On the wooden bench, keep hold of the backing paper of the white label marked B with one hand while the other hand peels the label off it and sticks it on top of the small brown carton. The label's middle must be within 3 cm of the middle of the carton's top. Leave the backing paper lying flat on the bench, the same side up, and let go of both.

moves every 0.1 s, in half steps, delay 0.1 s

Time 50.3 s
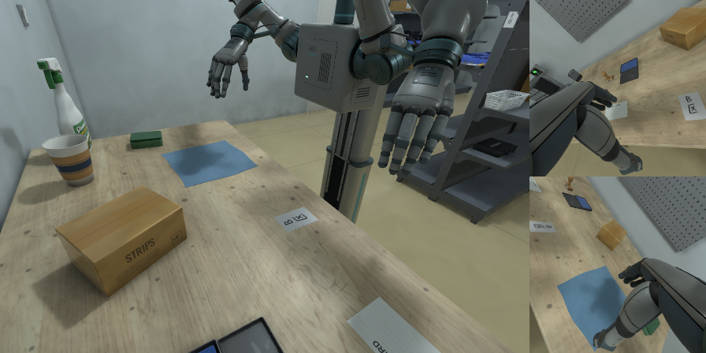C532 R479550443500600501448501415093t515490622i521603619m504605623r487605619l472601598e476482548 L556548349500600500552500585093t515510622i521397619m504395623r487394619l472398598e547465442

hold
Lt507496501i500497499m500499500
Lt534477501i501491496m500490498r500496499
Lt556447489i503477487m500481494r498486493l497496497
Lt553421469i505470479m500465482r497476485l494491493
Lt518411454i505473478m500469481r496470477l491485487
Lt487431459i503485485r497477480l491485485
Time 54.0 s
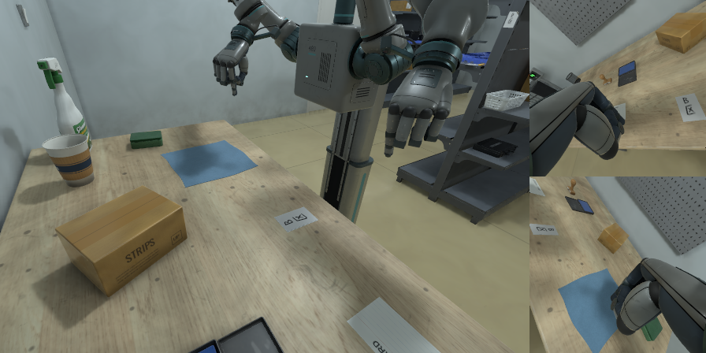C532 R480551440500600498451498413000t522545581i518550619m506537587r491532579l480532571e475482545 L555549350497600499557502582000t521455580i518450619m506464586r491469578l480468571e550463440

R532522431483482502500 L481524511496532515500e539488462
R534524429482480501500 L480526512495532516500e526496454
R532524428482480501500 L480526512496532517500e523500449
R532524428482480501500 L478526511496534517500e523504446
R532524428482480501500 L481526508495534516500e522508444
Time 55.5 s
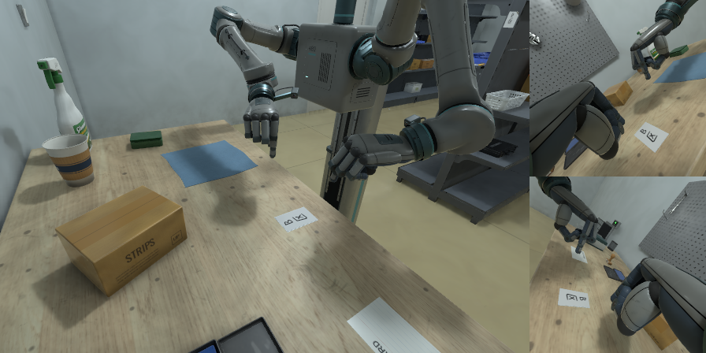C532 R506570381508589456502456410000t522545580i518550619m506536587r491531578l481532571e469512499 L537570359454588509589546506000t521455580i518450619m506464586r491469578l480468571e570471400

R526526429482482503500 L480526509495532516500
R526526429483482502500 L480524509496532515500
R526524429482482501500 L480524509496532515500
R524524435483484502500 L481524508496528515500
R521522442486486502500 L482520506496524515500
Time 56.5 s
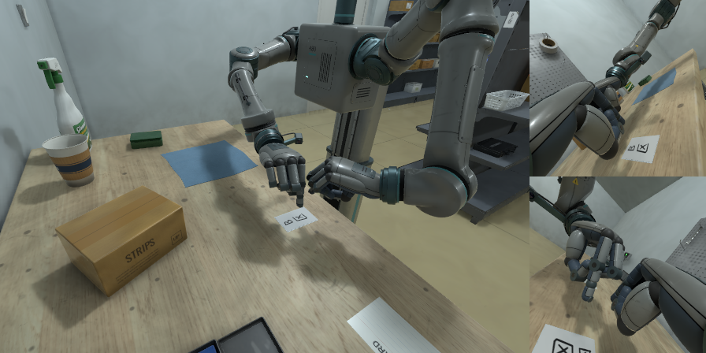C532 R519580352520578440524437426000t522545580i518550619m506536587r491531578l481532571e484537479 L529580363443578526570563467000t521455580i518450619m506464586r491469578l480468571e581488383

hold
R498514499 L500514500
R497536500 L502534501
R497552500 L502548501
R497558500 L501556498
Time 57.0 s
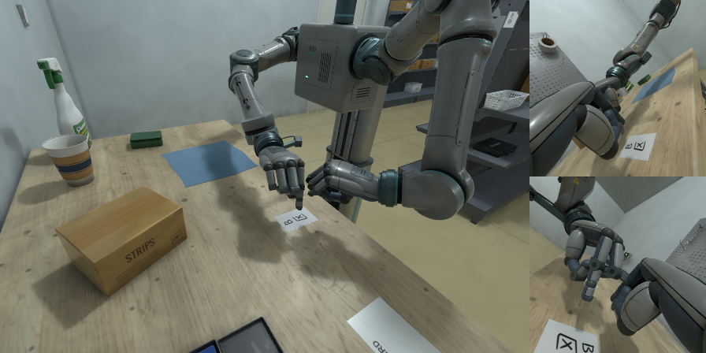C532 R519583352520578440524437426000t522545580i518550619m506536587r491531578l481532571e485541480 L529583363443578526570563467000t521455580i518450619m506464586r491469578l480468571e581490382

R499554502 L501550498
R499544502 L503538500
R499530502 L502526501e509522489
R499520502 L500520503
R500514500 L500514500
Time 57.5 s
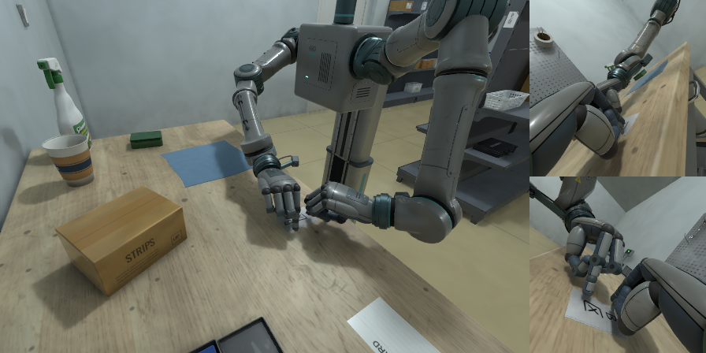C532 R518596353520578440524437426000t522545580i518550619m506536587r491531578l481532571e489550480 L529595363443578526570563467000t521455580i518450619m506464586r491469578l480468571e582499377

R500512500 L500510497
R500508500 L500508500
hold
hold
Li500502499
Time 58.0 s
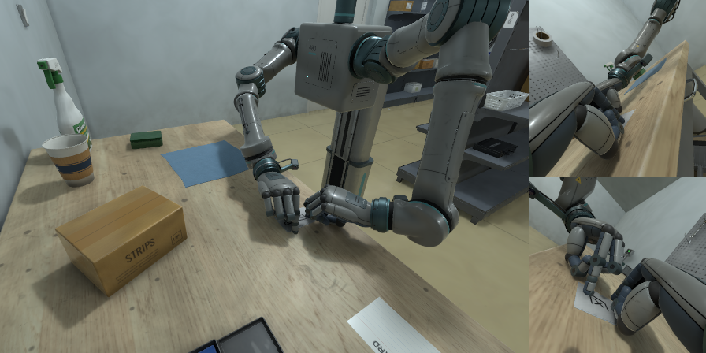C532 R518597353520577440524437427000t522545580i517551620m506536587r491531578l481532571e490552480 L529597363443578526570563467000t521455580i517449620m506464586r491469578l480468571e582501376

R494506501502502501500i500498499 L503506497
R492508504502506501500 L505506494501502498500
R488508508500508500500 L506506492501504498500i500501500
R486508512501508498500i500498499 L508504491500504500500
R485508516501510498500i501496499 L507504488500504500500
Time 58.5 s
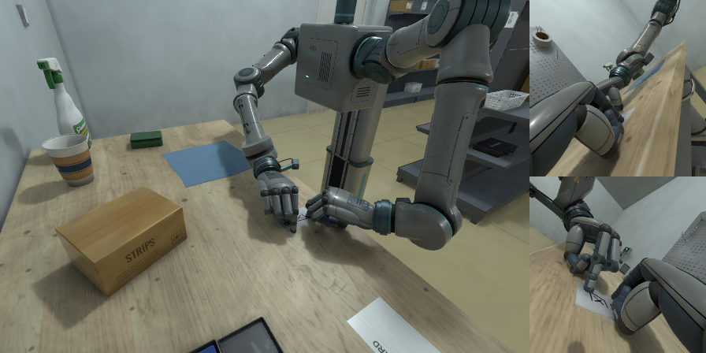C532 R517598354518577439522437426000t522546580i517554620m506537587r491531578l481532571e488553482 L530597362443578527570563466000t521455580i517445621m506464586r491469578l480468571e582502376

R485506519502510501500i501495499 L507504488500506500500i501505498
R488506521502510501500i501494498 L504504488i501506498
R490506522500510500500i501495498 L503504490501504498500i501506498
R493508525500510500500i501493498e491536534 L500504490500506500500i501507498
R494508526500510500500e494538533 L499504492498506499500i501508498
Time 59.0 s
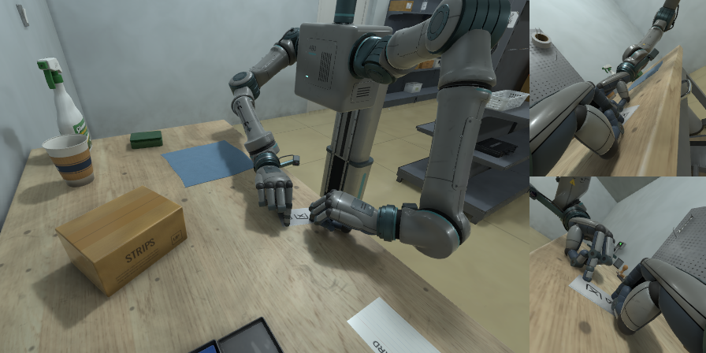C532 R515598360512577438515437424000t522545580i517554620m506537587r491531578l481532571e484558488 L532597360444577530568563463000t521455580i517446620m506464586r491469578l480468571e583504375

R499508527502510501500i501492497e496534533 L499504492498504499500
R501508527502510501500 L496504492501504498500i502509497
R503508525501510498500i501491497 L496504492501504498500i502508497
R504508524501508498500i502487495 L497506495500504500500i501508497
R507508521502508501500i502489496 L498506496500504500500
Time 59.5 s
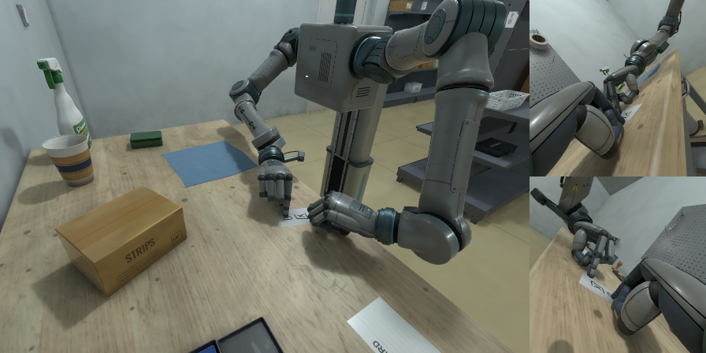C532 R515598367507577437508436423000t522545580i517553620m506537587r491531578l481532571e483566497 L531597358446577532567563461000t521455580i519450619m506464586r491469578l480468571e582506375

R506508518502506501500i502490496 L497506497498504499500
R504508511503504500500i502491496
Ri502490496
R498510499i502489496 Li501505498
Ri501490496
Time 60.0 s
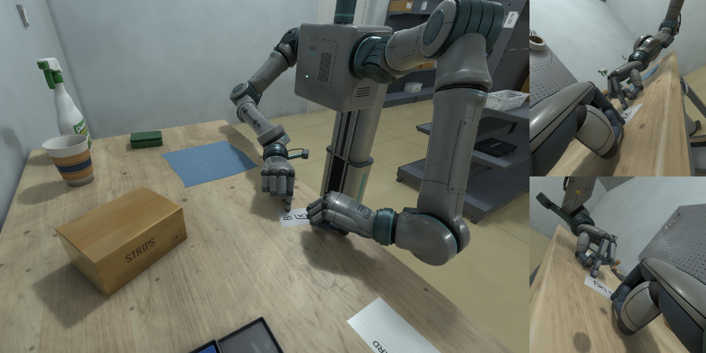C532 R517597370505577437506437423000t522545580i518550619m506537587r491531578l481532571e483570500 L530596359446578533566563459000t521455580i518452619m506464586r491469578l480468571e581506375

R498508499 L498506496
R501504498i500491496 L501500496i501504498
R501496498i501492496 L503492497
R509486495500496500500i501494497 L508480496500502500500i500503499
R522478492500490500500i501495497 L516468493500506500500i499499500
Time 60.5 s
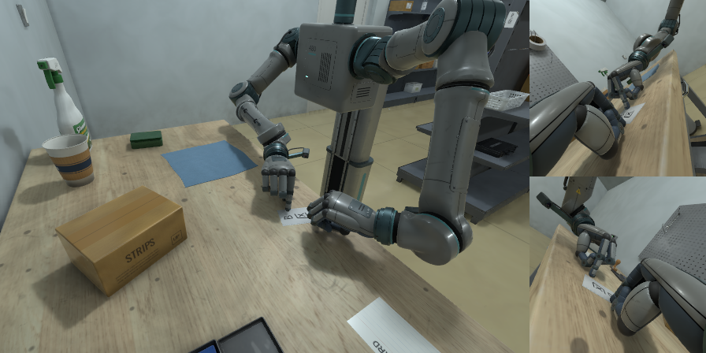C532 R517596370505578437506437422000t521544580i518545618m506536587r491531578l481532571e483569500 L531595358447578533566563459000t521455580i519455617m506464586r491469578l480468571e581505375

R538470487500484500500i500498499 L529458490500508500500i499496502e499480507
R548468482500480500500i499503501 L538454487500510500500i499496502e482478509
R548472482500480500500 L537458489502512501500e436488510
R544474484500482500500 L523472490e398506513
R525486492500488500500i499503501 L505490494501504498500e423514510
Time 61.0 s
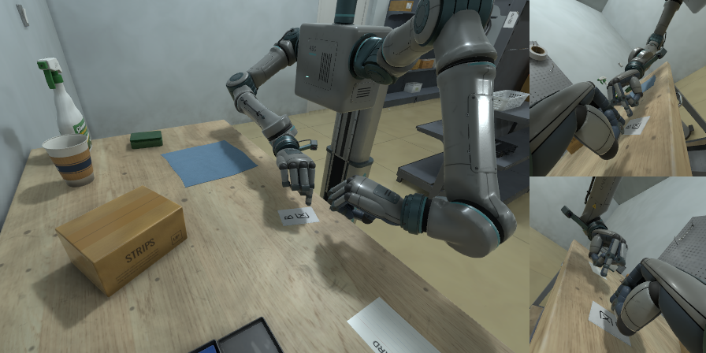C532 R528589366514578439518437424000t522545580i518547618m506536587r491531578l481532571e481559493 L540584355449578537562563453000t521455580i518451619m506464586r491469578l480468571e576500377

R507496498 Le469510503
hold
L502500501
hold
R498500499
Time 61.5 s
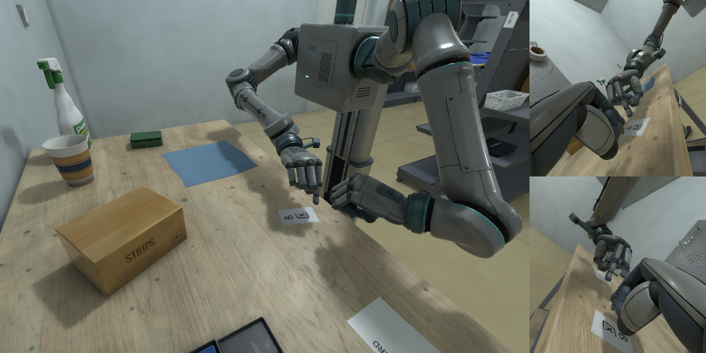C532 R530588365516578439521437425000t522545580i518549619m506536587r491531578l481532571e481556490 L540583355450578538562563453000t521455580i518451619m506464586r491469578l480468571e566502379

hold
hold
hold
R488506490 L490512510500492500500
R472514480 L479524519500486500500
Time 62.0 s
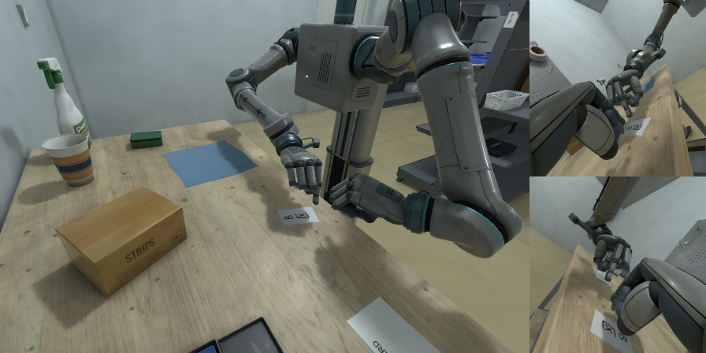C532 R530588365516578439521437425000t522545580i518549619m506536587r491531578l481532571e481555490 L539583355450578538562563454000t521455580i518451619m506464586r491469578l480468571e566502379

R460522473 L473530527500482500500
R457524471 L472532529499480502500
R460520473 L477532525500482500500
R466520478 L481528521500486500500
R478518485498500499500 L487522513500492500500
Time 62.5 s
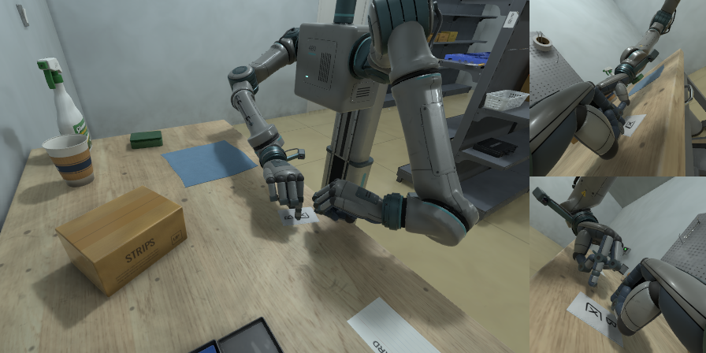C532 R519593358516578439521437425000t522545580i518549619m506536587r491531578l481532571e483553486 L532592361444578529569563464000t521455580i518451619m506464586r491469578l480468571e558502381

R486516492 L493518505500496500500
R495516496500500500500 L497514503500498500500
R501516498 L500512503
R500512500 L500510500
R497510500i500499500 L500510500
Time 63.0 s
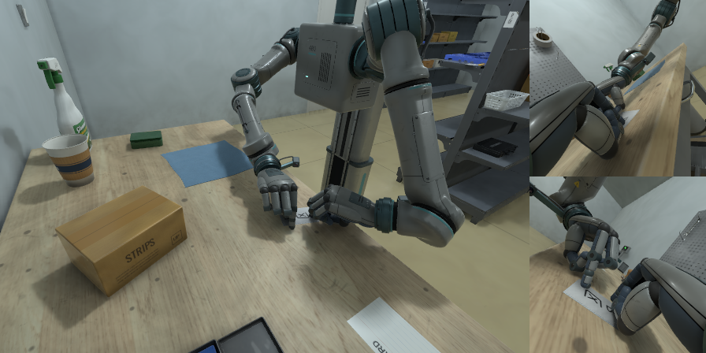C532 R517597356517577439521437425000t522545580i518549619m506536587r491531578l481532571e486554484 L531596363443578527570563467000t521455580i518450619m506464586r491469578l480468571e556505381

R498510499
Ri500499500
hold
hold
R495508503507502501500 L499504494498500496500
R492508509510506503500 L500502490496502492500
